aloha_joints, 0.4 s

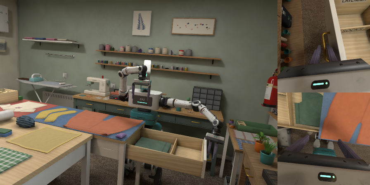R joints 151 -5 -115 62 -25 99 -122, 369 48 377, 0 0 -100, 0 -100 0, 128. L joints -68 110 39 44 143 -55 -43, 533 674 49, 51 -10 -86, -2 -99 11, 27. Torso joints 194. Base. Camera 1988 551 724, -94 -30 -17, -32 94 8
[-1.179, 1.923, 0.680, 0.771, 2.503, -0.963, -0.752, 0.21, 2.631, -0.086, -2.009, 1.086, -0.429, 1.733, -2.126, 1.00, 0.194, 0.000, 0.000, 0.000]

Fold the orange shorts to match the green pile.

[-1.120, 1.898, 0.660, 0.806, 2.460, -0.971, -0.730, 0.21, 2.632, -0.085, -2.009, 1.088, -0.429, 1.733, -2.126, 1.00, 0.194, 0.000, 0.000, 0.001]
